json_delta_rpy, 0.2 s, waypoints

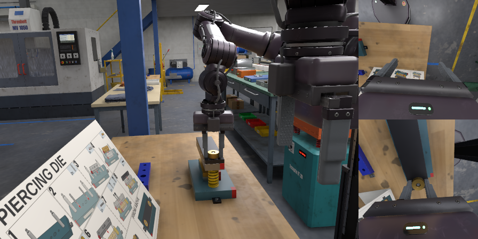R 380 -15 134, 0 1 -100, -99 13 0, 32. L 337 408 296, 0 -1 -100, 3 100 -1, 110. Base. Camera 508 730 431, -4 -97 -25, -100 5 -4

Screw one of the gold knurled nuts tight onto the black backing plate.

{"right": {"position": {"x": 0.6, "y": -0.6, "z": 0.5}, "rotation": {"roll": -0.3, "pitch": 0.4, "yaw": -28.5}, "grip": 0.00}, "left": {"position": {"x": 0.2, "y": -0.2, "z": 0.0}}, "base": {"forward": 0.1, "left": 0.0, "turn_left": 0.0}}
